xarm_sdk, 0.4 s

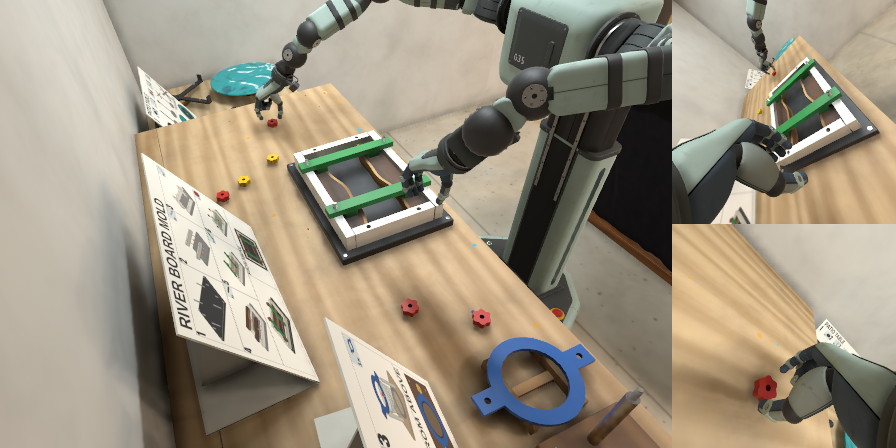R 647 -464 35, 1 0 -100, 93 -37 1, 28, tips 13 11 104, 13 68 105, 5 37 63, -8 34 55. L 505 201 171, 0 0 -100, -35 94 0, 33, tips 13 -16 105, 18 -62 106, 3 -62 105, -11 -63 102. Base. Camera 856 707 681, -23 -69 -69, -92 38 -7
right.set_servo_cartesian([647.3, -464.0, 35.4, 179.5, -0.3, 68.3])
right.set_gripper_position(297)
right.move_thumb(12.6, 11.3, 104.3)
right.move_index(12.8, 67.5, 105.1)
right.move_middle(5.1, 36.7, 62.6)
right.move_ring(-8.3, 33.8, 55.5)
left.set_servo_cartesian([505.3, 201.5, 170.7, 179.9, 0.0, -159.4])
left.set_gripper_position(352)
left.move_thumb(12.9, -16.1, 104.5)
left.move_index(17.9, -62.1, 105.6)
left.move_middle(3.1, -61.9, 105.2)
left.move_ring(-10.9, -62.8, 101.8)
base.move(0.0, 0.0, 0.0)

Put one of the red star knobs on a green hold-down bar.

right.set_servo_cartesian([647.5, -465.1, 13.7, 179.2, -0.5, 68.3])
right.set_gripper_position(229)
right.move_thumb(12.7, 13.6, 104.4)
right.move_index(12.8, 65.0, 105.2)
right.move_middle(5.1, 36.7, 61.6)
right.move_ring(-9.3, 33.8, 55.5)
left.set_servo_cartesian([505.2, 201.2, 170.4, 179.8, -0.1, -159.4])
left.set_gripper_position(353)
left.move_thumb(12.7, -15.9, 104.6)
left.move_middle(3.2, -61.9, 105.1)
left.move_ring(-10.8, -62.5, 102.3)
